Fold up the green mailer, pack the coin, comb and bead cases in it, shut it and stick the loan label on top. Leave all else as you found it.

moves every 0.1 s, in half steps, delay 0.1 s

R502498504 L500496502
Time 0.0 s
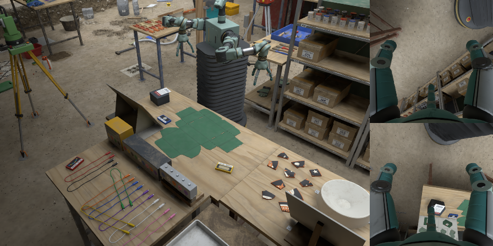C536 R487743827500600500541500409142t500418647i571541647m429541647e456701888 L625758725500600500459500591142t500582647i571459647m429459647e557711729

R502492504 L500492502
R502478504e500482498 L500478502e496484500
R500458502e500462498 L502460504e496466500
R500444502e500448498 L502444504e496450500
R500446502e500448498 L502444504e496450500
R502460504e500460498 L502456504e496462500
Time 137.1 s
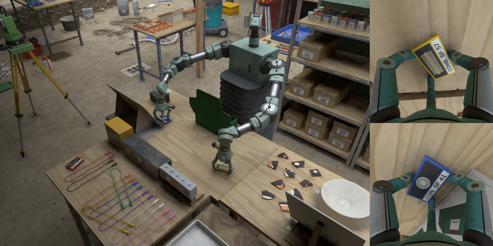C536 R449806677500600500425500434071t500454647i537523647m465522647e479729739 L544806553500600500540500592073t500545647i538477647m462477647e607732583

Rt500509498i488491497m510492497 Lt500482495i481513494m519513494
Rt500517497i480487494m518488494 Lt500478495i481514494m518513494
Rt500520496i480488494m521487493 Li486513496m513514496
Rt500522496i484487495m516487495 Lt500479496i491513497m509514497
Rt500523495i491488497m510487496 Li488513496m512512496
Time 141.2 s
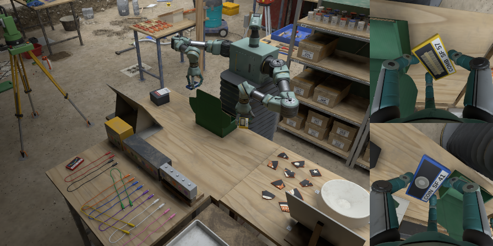C536 R507758710500600500570500429056t500452647i524519644m476518645e479704775 L576777629500600500597500475058t500545647i525479645m475479645e620719577

L423492592502550500500e355512545
L416490587502550500500e364510552
L412490585502550500500e372508558
L412490583500548500500e379510565
L418490578500546502500
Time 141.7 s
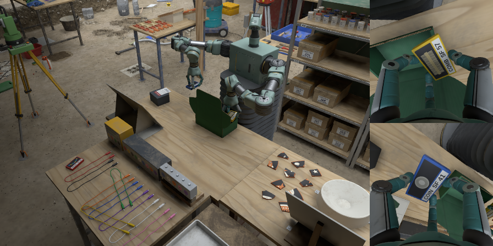C536 R507758711500600500570500429056t500452647i524519644m476518645e480704775 L559776647501600500582499443058t500545647i525479645m475479645e590720588

L442492559500532502500
Ri493484495m506485495 L472494532500518502500
L495496508
hold
L504498498
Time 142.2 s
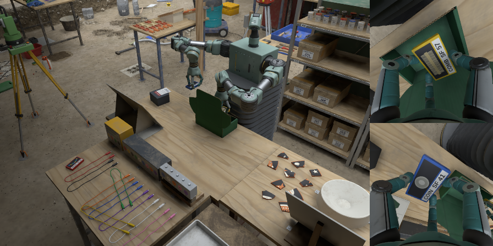C536 R507758711500600500570500429056t500452647i524518644m476518644e479704775 L549775656500600500570500429058t500545647i525479645m475479645e581721594

hold
hold
L493538490
L489576481m509513496e526582500
Rm505485496 L490604479e534608503
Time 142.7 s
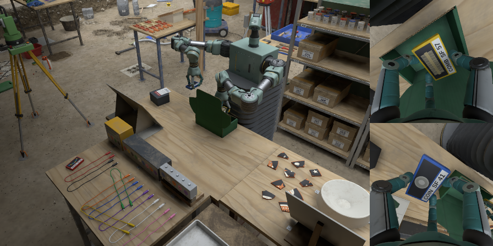C536 R507758711500600500570500429056t500452647i524518644m477518644e480704775 L549778656500600500570500429058t500545647i525479645m475479645e582726594

L495602484e533606512
L500596494
L500590498
Ri494485495m505486496 L502570500
L502546500
